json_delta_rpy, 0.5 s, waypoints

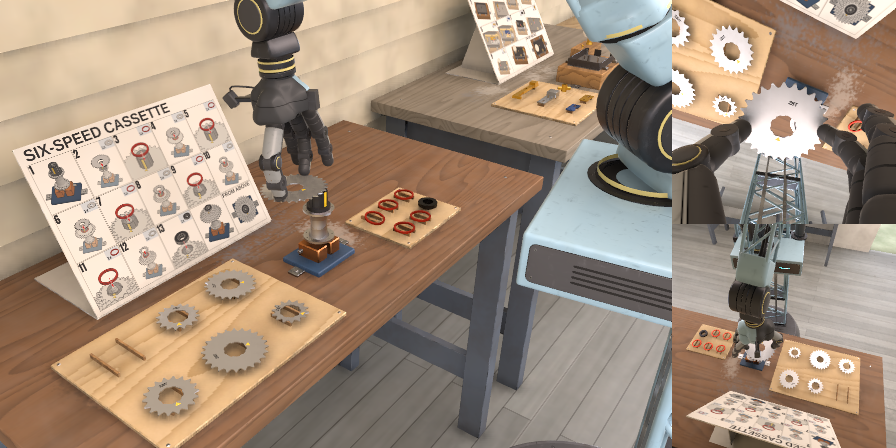R 606 97 178, -11 0 -99, 16 -99 -2, 81, tips 0 -53 176, 30 95 177, 0 52 178, -30 95 177. Camera 19 995 693, 42 -76 -50, -87 -49 0

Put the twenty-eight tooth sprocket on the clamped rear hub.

{"arm": {"position": {"x": -11.2, "y": -44.0, "z": -5.5}, "rotation": {"roll": -0.6, "pitch": 0.8, "yaw": -1.3}, "grip": 0.44, "thumb": {"thumb_x": 0.0, "thumb_y": 9.7, "thumb_z": -1.1}, "index": {"index_x": 0.0, "index_y": 0.7, "index_z": -0.5}, "middle": {"middle_x": 0.0, "middle_y": -14.8, "middle_z": -1.6}, "ring": {"ring_x": 0.0, "ring_y": 0.7, "ring_z": -0.5}}}
